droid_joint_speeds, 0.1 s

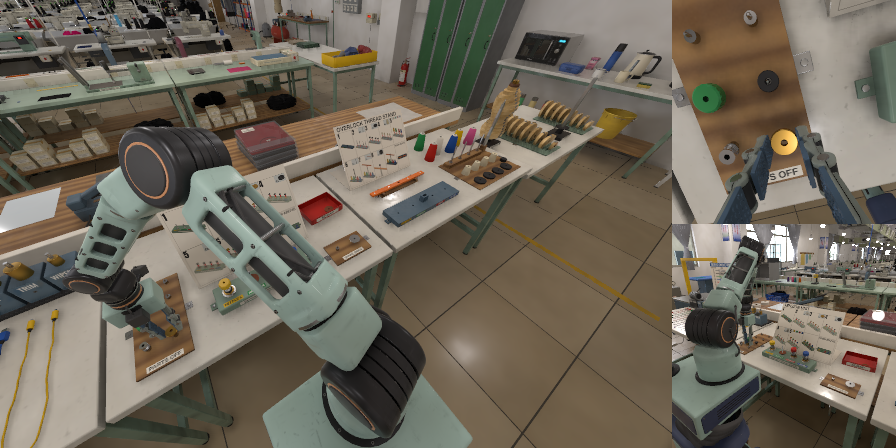R joints -17 51 29 93 -33 44 62, 459 331 56, 1 1 -100, -1 -100 -1, 31. Torso joints 387. Base. Camera -13 89 725, 58 -39 -71, -56 -83 0

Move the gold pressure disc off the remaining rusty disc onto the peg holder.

[0.05, 0.16, 0.06, -0.02, -0.18, -0.06, 0.11, 0.80, 0.013, 0.000, 0.000, 0.00]
